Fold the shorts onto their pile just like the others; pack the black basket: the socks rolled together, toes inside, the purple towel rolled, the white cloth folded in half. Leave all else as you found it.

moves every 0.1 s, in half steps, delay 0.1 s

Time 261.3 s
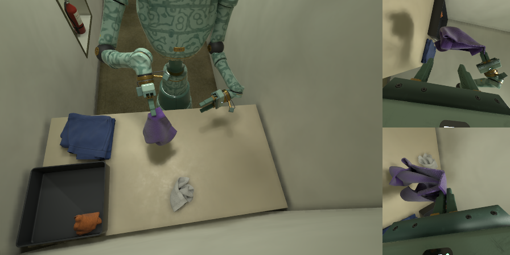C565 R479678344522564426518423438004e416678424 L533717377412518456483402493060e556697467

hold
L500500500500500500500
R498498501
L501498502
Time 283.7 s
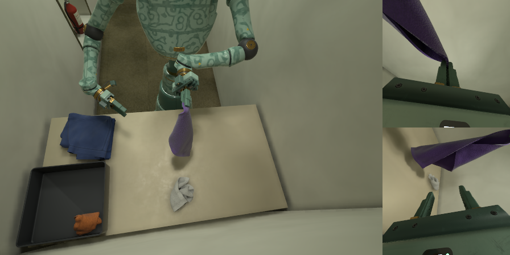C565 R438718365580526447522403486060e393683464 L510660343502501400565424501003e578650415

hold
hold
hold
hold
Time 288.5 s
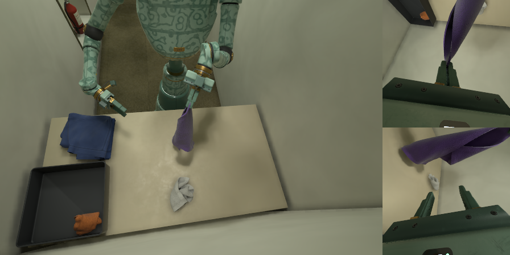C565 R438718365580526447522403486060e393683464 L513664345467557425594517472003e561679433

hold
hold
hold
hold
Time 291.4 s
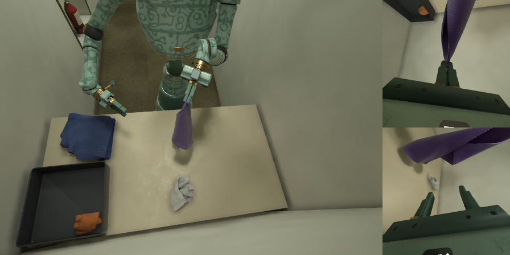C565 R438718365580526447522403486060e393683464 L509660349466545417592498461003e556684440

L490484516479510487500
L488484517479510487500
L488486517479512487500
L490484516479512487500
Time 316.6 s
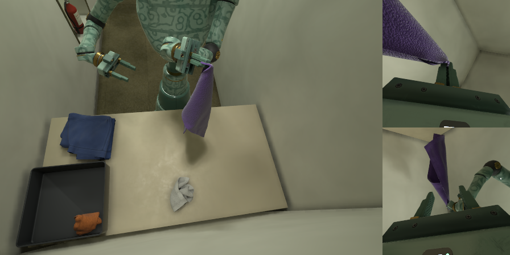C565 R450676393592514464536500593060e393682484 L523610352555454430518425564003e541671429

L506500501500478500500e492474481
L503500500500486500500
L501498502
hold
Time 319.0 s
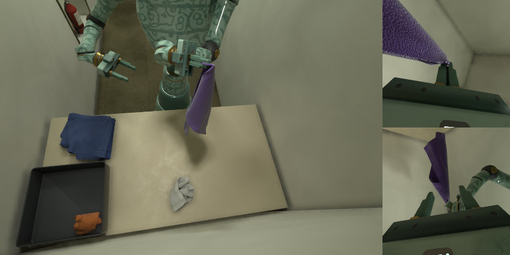C565 R450676393592514464536500593060e393682484 L524610352563454438509425565003e540668426

hold
hold
hold
hold
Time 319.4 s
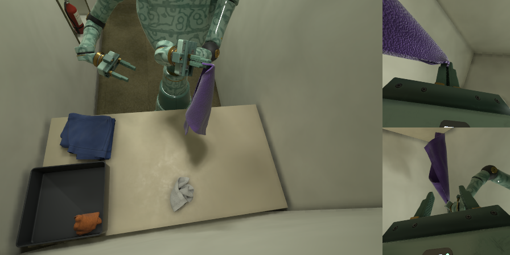C565 R450676393592514464536500593060e393682484 L524610352563454438509425565003e540668426

hold
hold
hold
hold
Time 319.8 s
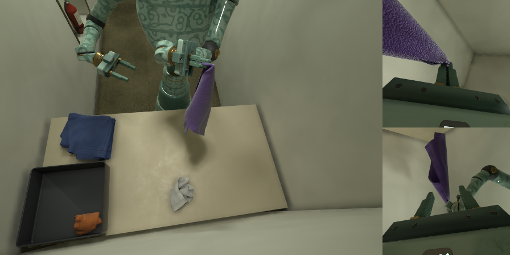C565 R450676393592514464536500593060e393682484 L524610352563454438509425565003e540668426

hold
hold
hold
hold
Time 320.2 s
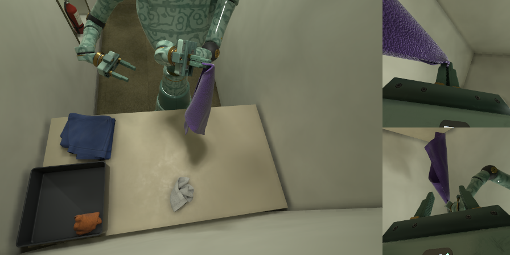C565 R450676393592514464536500593060e393682484 L524610352563454438509425565003e540668426

hold
hold
hold
hold
hold
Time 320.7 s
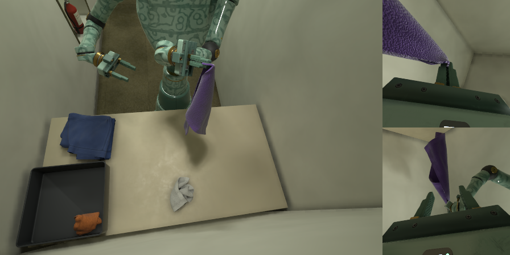C565 R450676393592514464536500593060e393682484 L524610352563454438509425565003e540668426

hold
hold
hold
hold
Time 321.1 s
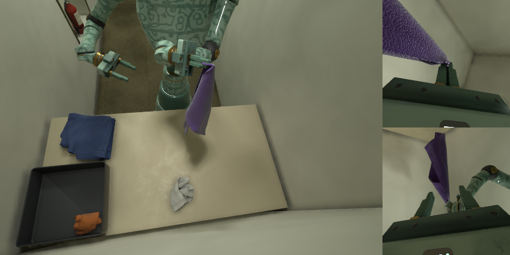C565 R450676393592514464536500593060e393682484 L524610352563454438509425565003e540668426

hold
hold
hold
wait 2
R500512500 L500498500500510500500
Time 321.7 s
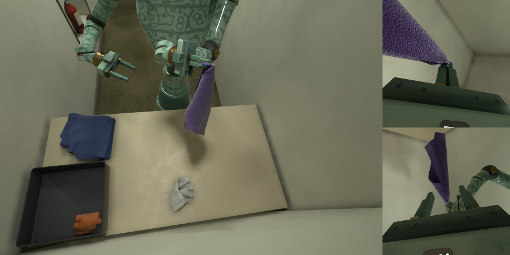C565 R450676393592514464536500593060e393682484 L524610352563454438509425565003e540668426

R500524500 L497498500500520500500
R503528503 L496500501499522498500
R504528502501498502500 L497498503499522498500
R504528502e513508500 L495498504499522498500
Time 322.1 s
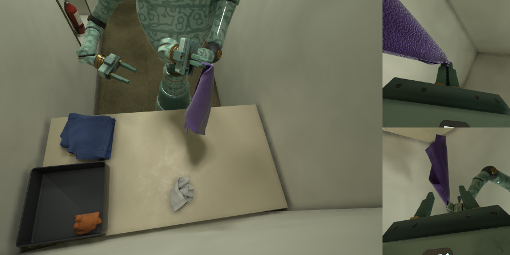C565 R450680393592514464536500593060e394683485 L523610352556454431517425564003e544670427

R503526500e516510500 L494500502500522500500
R504526502e513508500 L493500504500522500500
R506526501500498503497e509506498 L494498505500522500500
R506526501 L494498505500524500500
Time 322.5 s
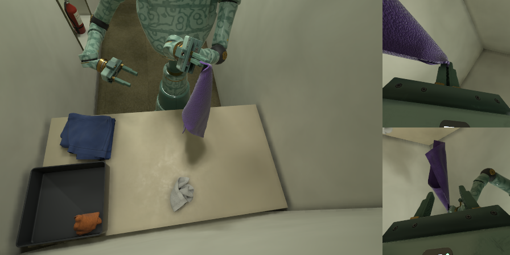C565 R451686393593514465535500594060e397685485 L522610352543454423527425560003e551672427

R506524501 L494498505500524500500
R506524501501498502500 L492498506500522500500
R507524502 L492498506500522500500e539498497
R507522502 L492498506500522500500e541496497
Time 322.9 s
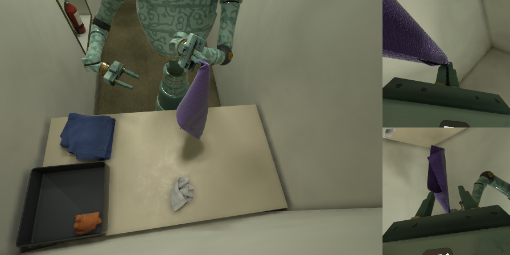C565 R452692393593516466534500594057e399686484 L520610353530454416537425555003e559673428

R508522501 L491498508500522500500
R510522500501498502500 L492500509500522500500
R508522501 L492500509499524498500
R507520499 L492498509499524498500
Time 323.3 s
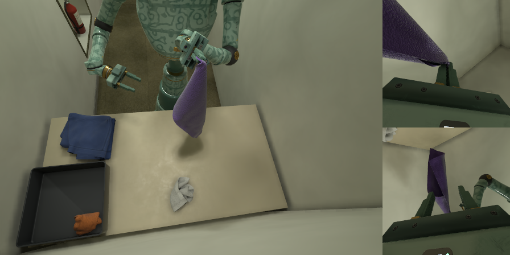C565 R454697393593516467533500594057e401687484 L518610355515454413545425548003e567673428

R507520499 L492498509500522500500
R508518501 L490498510500522500500
R508518501501498502497 L490498510500524500500
R510516500 L490498510500522500500
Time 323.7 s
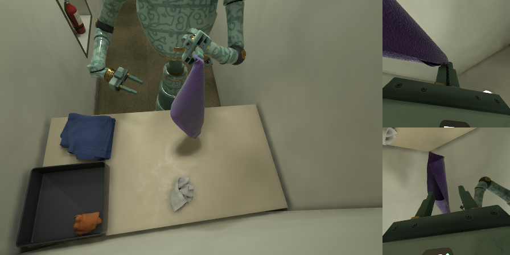C565 R456701393593517468533500594057e402688483 L516610357500454411552425539003e575671428

R513516500500498503500e515510496 L489500512500522500500
R513518500 L489500515498524501500
R513516500 L489498515498524501500
R514514499500498500500 L489498515500522500500
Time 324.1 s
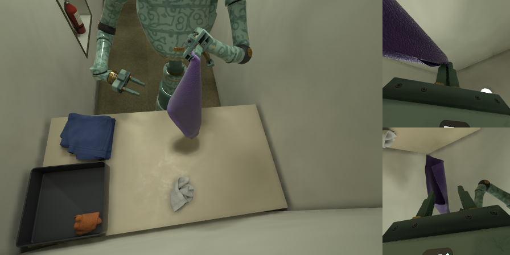C565 R459706393593518469531500595054e406690482 L514610359483453413560425529003e584669429

R516516497501498502500 L487498516500522500500
R517516499 L487498519500522500500
R520516499501498502497 L487500519499522498500
R520514499498498501497 L487500519499522498500
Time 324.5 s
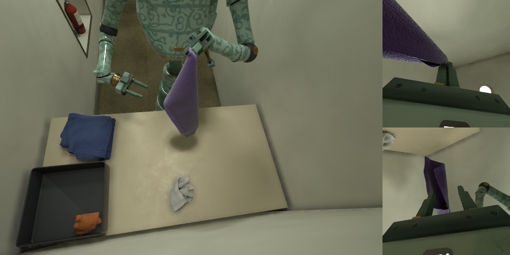C565 R462709392594519470530500595054e407691481 L511610362471453416563425520003e589667430

R522514498 L485498520500524500500
R522514498501498502500 L485498520500524500500
R523514497 L485498523500524500500
R523512497 L485500523500524500500
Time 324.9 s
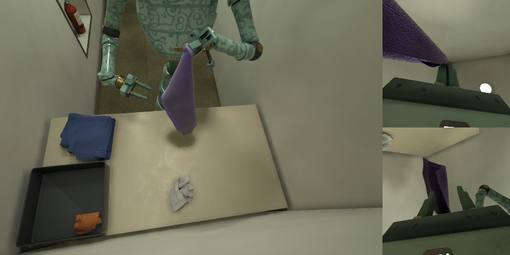C565 R466712392594519472529500596051e410693479 L508610366457453423565425509003e594665431

R524510498 L485500523500522500500
R524512498500498503500 L485498523500522500500
R526512497e522508492 L485498523500522500500
R526510497 L484500524499522498500
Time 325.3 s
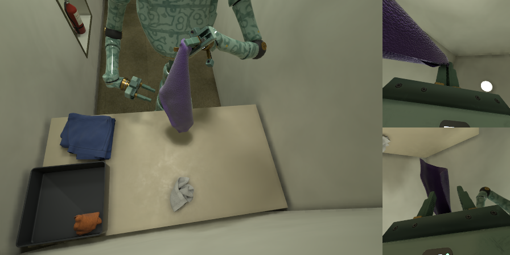C565 R472715391594520473528500596051e413694478 L505610371445453431566425498003e598664432

R525508495 L486500524500522500500
R516506497 L491500518500514500500
L497498505
hold
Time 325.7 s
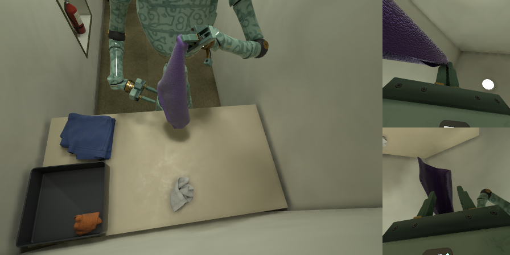C565 R477717390594521473528500596051e417695477 L502610376436453439565425489003e600663433

hold
hold
hold
hold
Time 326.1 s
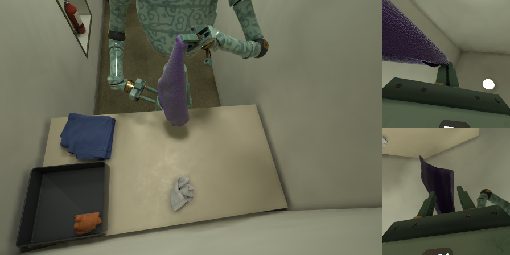C565 R477717390594521473528500596051e417695477 L502610376436453439565425489003e600663433

hold
hold
hold
hold
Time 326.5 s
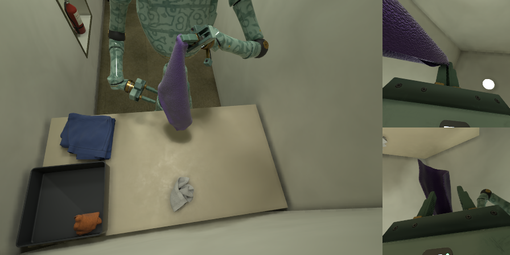C565 R477717390594521473528500596051e417695477 L502610376436453439565425489003e600663433

hold
hold
hold
hold
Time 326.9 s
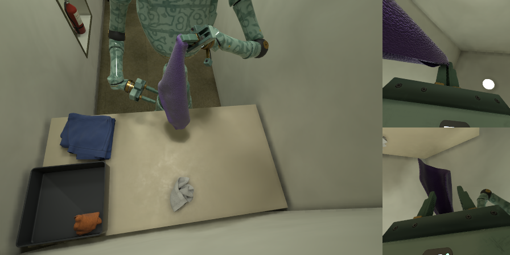C565 R477717390594521473528500596051e417695477 L502610376436453439565425489003e600663433

hold
hold
hold
hold
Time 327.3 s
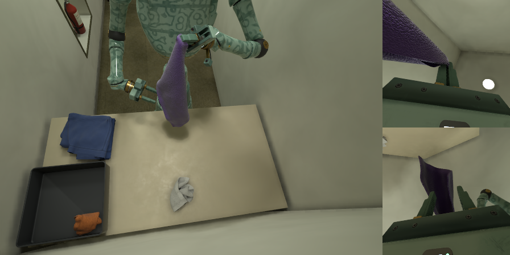C565 R477717390594521473528500596051e417695477 L502610376436453439565425489003e600663433

hold
hold
hold
hold
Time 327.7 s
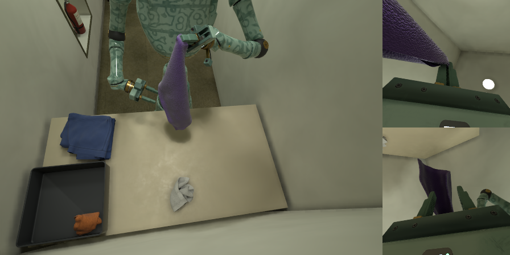C565 R477717390594521473528500596051e417695477 L502610376436453439565425489003e600663433

hold
hold
hold
hold
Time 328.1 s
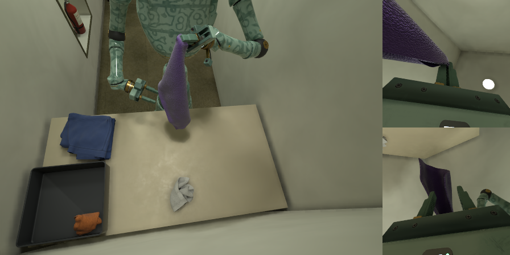C565 R477717390594521473528500596051e417695477 L502610376436453439565425489003e600663433

hold
hold
hold
hold
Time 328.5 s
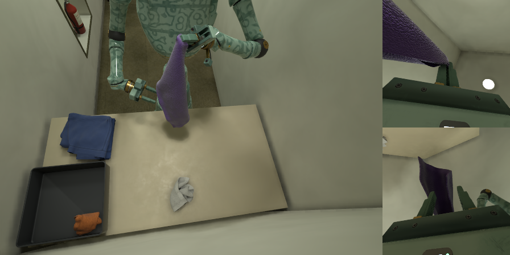C565 R477717390594521473528500596051e417695477 L502610376436453439565425489003e600663433

hold
hold
hold
hold
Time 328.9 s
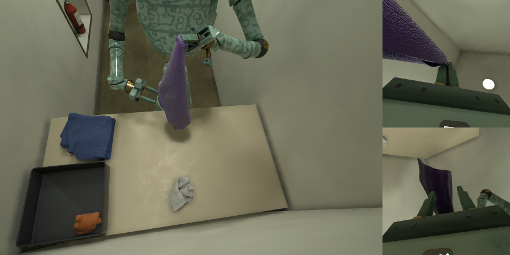C565 R477717390594521473528500596051e417695477 L502610376436453439565425489003e600663433

hold
hold
hold
hold
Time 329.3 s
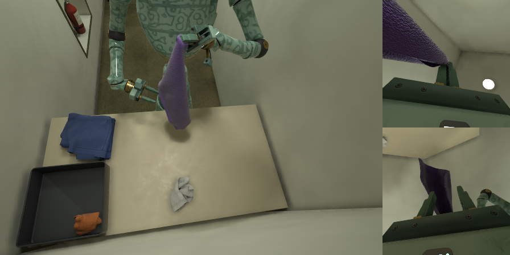C565 R477717390594521473528500596051e417695477 L502610376436453439565425489003e600663433

hold
hold
hold
hold
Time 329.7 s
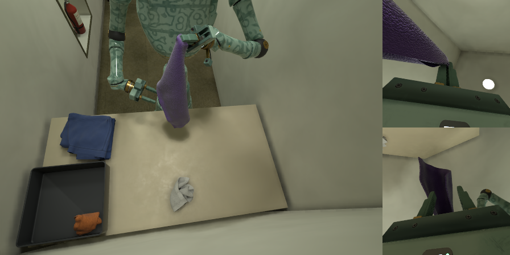C565 R477717390594521473528500596051e417695477 L502610376436453439565425489003e600663433

hold
hold
hold
hold
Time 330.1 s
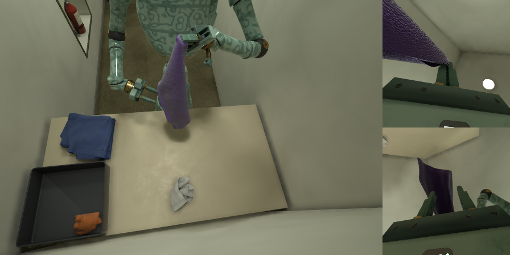C565 R477717390594521473528500596051e417695477 L502610376436453439565425489003e600663433

hold
hold
R524502491503492503500
R546506483502486506500
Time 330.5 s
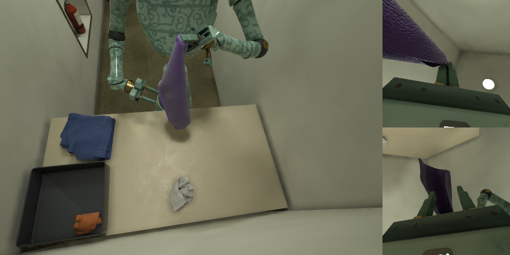C565 R477717390594521473528500596051e417695477 L502610376436453439565425489003e600663433

R556508480501486507500
R557510484502488506500
R557510487501492504500e534506466
R556512490500496503500e543508477
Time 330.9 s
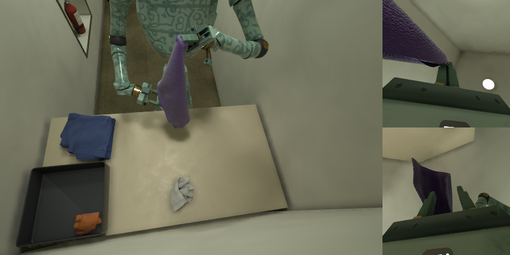C565 R488718386595525483518499598051e420696467 L502610375436453439565425489003e600663433

R558514491
R553516492
R533510496
hold
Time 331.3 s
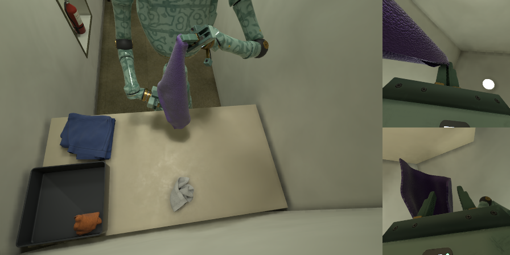C565 R501722384595526485516500599051e430698462 L502610376436453439565425489003e600663433

hold
hold
hold
hold
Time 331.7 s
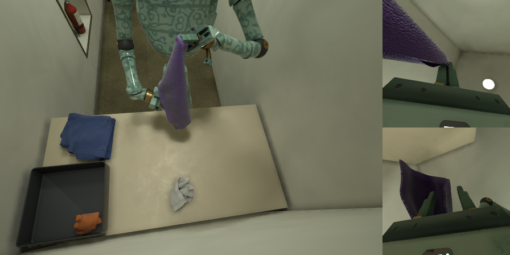C565 R501722384595526484516500599051e430698462 L502610376436453439565425489003e600663433

R501500502
hold
hold
hold
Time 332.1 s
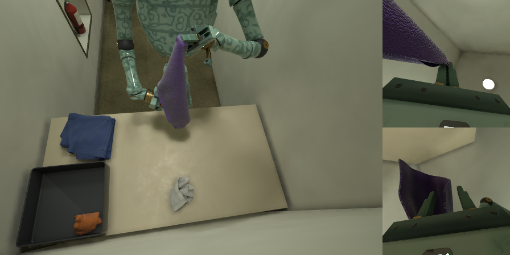C565 R502722384595526484516500599051e430698462 L502610376436453439565425489003e600663433

hold
hold
hold
hold
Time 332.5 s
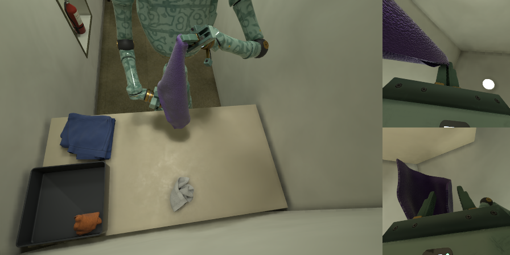C565 R502722384595526484516500599051e430698462 L502610376436453439565425489003e600663433

hold
hold
hold
hold
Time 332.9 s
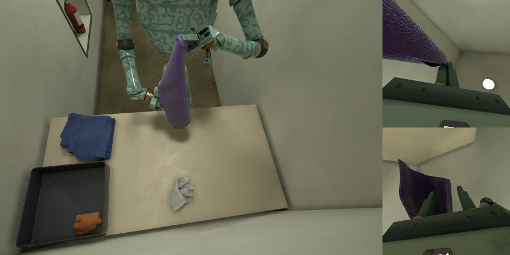C565 R502722384595526484516500599051e430698462 L502610376436453439565425489003e600663433

hold
hold
hold
hold
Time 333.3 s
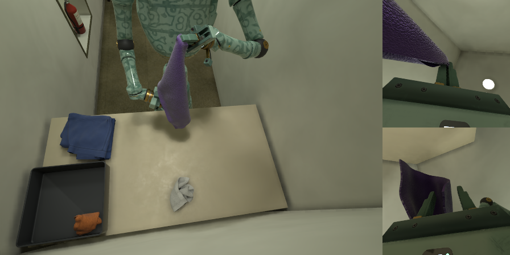C565 R502722384595526484516500599051e430698462 L502610376436453439565425489003e600663433

hold
hold
hold
hold
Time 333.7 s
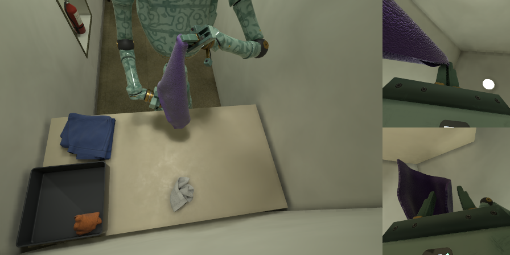C565 R502722384595526484516500599051e430698462 L502610376436453439565425489003e600663433

hold
hold
R504500499500500500479
R509502498500500500461
hold
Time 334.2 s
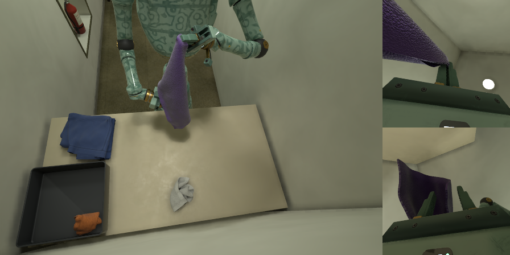C565 R502722384595526484516500599040e430698462 L502610376436453439565425489003e600663433

hold
hold
R498498501500500500494
R500498500500500500494
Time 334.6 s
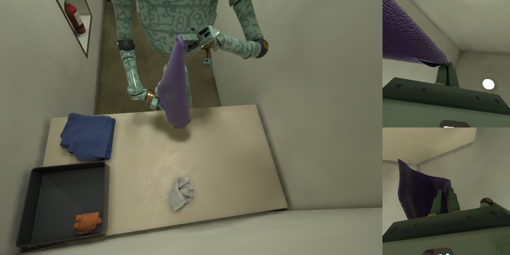C565 R503722384595526484516500599012e431698462 L502610376436453439565425489003e600663433

R501500502
hold
hold
hold
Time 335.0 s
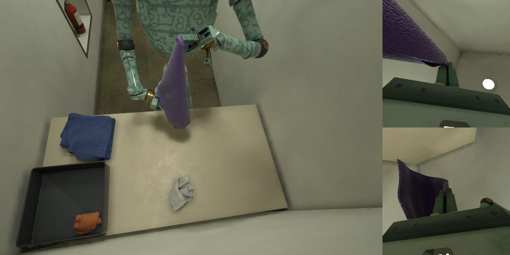C565 R503722384595526484516500599004e431698462 L502610376436453439565425489003e600663433

hold
hold
hold
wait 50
R489498493494502502500 L522514498512498508500
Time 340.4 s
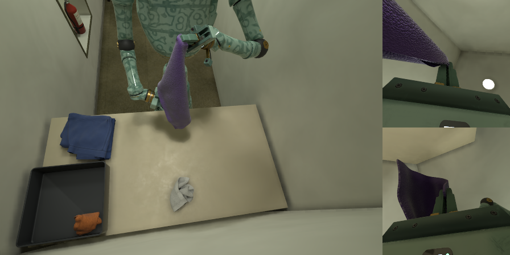C565 R503722384595526484516500599004e431698462 L502610376436453439565425489003e600663433

R481498487487504506500 L545530494523494515500
R477500485484504508500 L552536494527492517500
R479500487485504507500 L550536492528492518500
R480498485484504506500 L548536492528492518500
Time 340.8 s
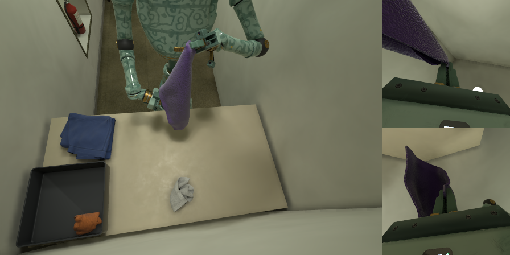C565 R498722381593529479519511598004e429698463 L512617374444459428574436479003e604667441

R479496484484506506500 L548538492528492518500
R479496484485506507500 L548538492527492517500
R480498485484504508500 L546536493527492517500
R482498484482504507500e507502505 L543536493528492518500
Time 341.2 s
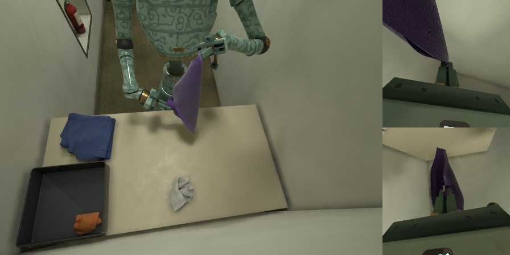C565 R494722377591530473521522595004e429698463 L521625373453467418582450473003e607669446

R482496484484506506500e508502506 L540538492528492518500
R482496484485506507500e505500506 L541540490527492517500
R482496484485506507500 L539538491527492517500
R483496486485504507500 L538538492528492518500
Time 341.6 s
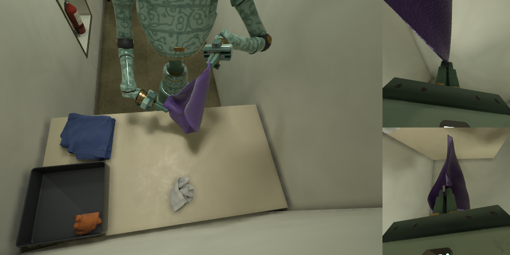C565 R490721373588531465524536590004e430698465 L532634370462481410590469469003e612670453

R483496486486504509500 L536538494528490518500
R482496484488506510500 L535536492524490519500
R482496484489506512500 L534536490519490523500
R482496484487506513500 L534536490517488527500
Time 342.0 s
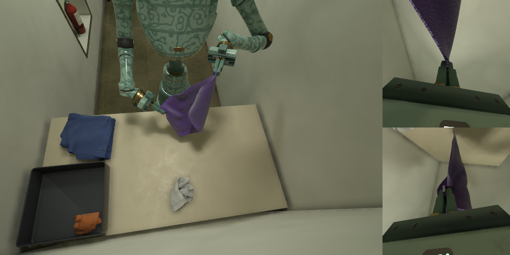C565 R486721370585533459524545586004e429698465 L538642369469491405595486471003e613670456

R482494484487506513500 L532536492517486527500
R482494484489506512500 L531536493516486526500
R480494482489506512500 L529536491514486527500
R480492482487506513500 L529536491514486527500
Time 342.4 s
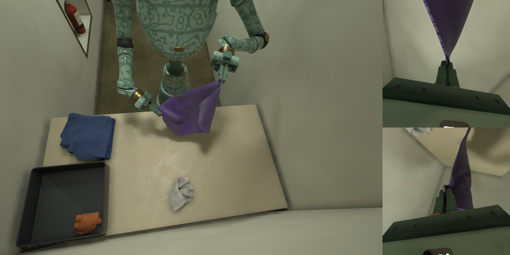C565 R482719366579537452523555580004e429698465 L546651367481499402597512481003e611676462

R482492484487506513500 L529536491514486527500
R483494486489506512500 L528536493516488526500
R484492484489506512500 L526536494516488528500
R484492484489506512500 L525538492516486528500
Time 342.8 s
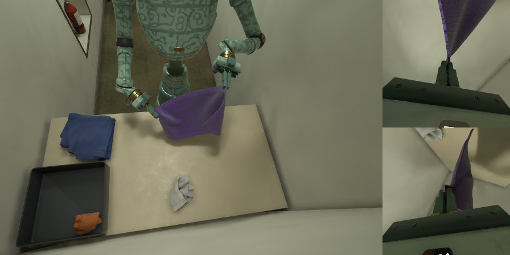C565 R478718363573540445521564574004e429698465 L552659365490508401594533493003e608679466

R486492483489506512500 L525536492516486526500
R487492485489506512500 L525536492516488526500
R487490485487506513500 L525536492514488527500
R490490485489506515500 L523536494516486528500
